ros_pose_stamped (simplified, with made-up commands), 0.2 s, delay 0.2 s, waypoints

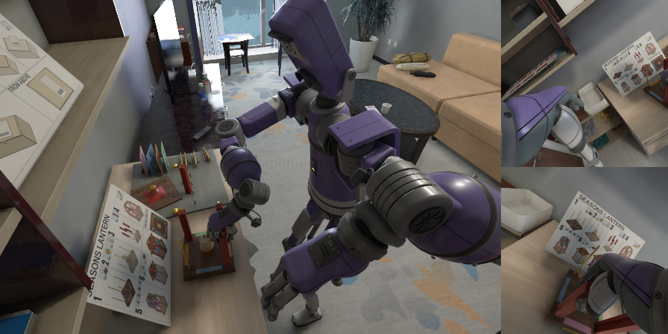R 412 157 163, 3 0 -100, 99 -14 3, 17, tips 14 28 124, 23 60 126, 7 61 125, -10 43 56. L 300 500 463, 0 0 -100, -100 0 0, 96, tips 15 12 123, 21 -106 124, 4 -106 125, -13 -107 122. Base. Camera 414 689 893, -15 -76 -63, -97 23 -4
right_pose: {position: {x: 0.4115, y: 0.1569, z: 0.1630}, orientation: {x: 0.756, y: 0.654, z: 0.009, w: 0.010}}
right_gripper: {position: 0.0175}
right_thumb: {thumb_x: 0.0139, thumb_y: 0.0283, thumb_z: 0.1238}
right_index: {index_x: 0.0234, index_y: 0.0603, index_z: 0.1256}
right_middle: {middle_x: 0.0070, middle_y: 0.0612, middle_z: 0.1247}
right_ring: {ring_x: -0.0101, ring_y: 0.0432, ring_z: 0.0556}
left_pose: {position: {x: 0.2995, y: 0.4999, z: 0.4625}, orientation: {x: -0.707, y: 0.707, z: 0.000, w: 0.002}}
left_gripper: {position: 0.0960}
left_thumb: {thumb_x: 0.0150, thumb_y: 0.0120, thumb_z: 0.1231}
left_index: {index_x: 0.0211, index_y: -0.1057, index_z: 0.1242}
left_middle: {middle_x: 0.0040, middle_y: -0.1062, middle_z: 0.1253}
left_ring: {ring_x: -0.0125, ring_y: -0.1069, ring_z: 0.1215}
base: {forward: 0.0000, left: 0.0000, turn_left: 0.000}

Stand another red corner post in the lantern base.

right_pose: {position: {x: 0.4118, y: 0.1558, z: 0.1636}, orientation: {x: 0.742, y: 0.670, z: 0.007, w: 0.014}}
right_gripper: {position: 0.0025}
right_thumb: {thumb_x: 0.0186, thumb_y: 0.0641, thumb_z: 0.1080}
right_index: {index_x: 0.0203, index_y: 0.0402, index_z: 0.1173}
right_middle: {middle_x: 0.0054, middle_y: 0.0452, middle_z: 0.1169}
right_ring: {ring_x: -0.0100, ring_y: 0.0423, ring_z: 0.0556}
left_pose: {position: {x: 0.3003, y: 0.5000, z: 0.4626}, orientation: {x: -0.707, y: 0.707, z: 0.000, w: 0.000}}
base: {forward: 0.0000, left: -0.0003, turn_left: 0.000}
